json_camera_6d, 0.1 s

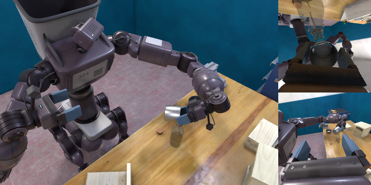R -223 33 667, 80 -35 49, 60 49 -63, 94. L 181 106 899, -87 38 33, -22 30 -93, 79. Camera 895, 0 -74 -68
{"right": {"position": [-0.223, 0.033, 0.667], "rotation": [0.021, -0.798, -0.602, 0.604, 0.490, -0.628], "gripper": 0.094}, "left": {"position": [0.181, 0.106, 0.899], "rotation": [0.449, 0.876, 0.175, -0.222, 0.299, -0.928], "gripper": 0.079}}

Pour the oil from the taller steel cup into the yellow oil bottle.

{"right": {"position": [-0.223, 0.033, 0.667], "rotation": [0.021, -0.798, -0.602, 0.604, 0.490, -0.628], "gripper": 0.094}, "left": {"position": [0.182, 0.107, 0.898], "rotation": [0.409, 0.891, 0.198, -0.201, 0.299, -0.933], "gripper": 0.064}}
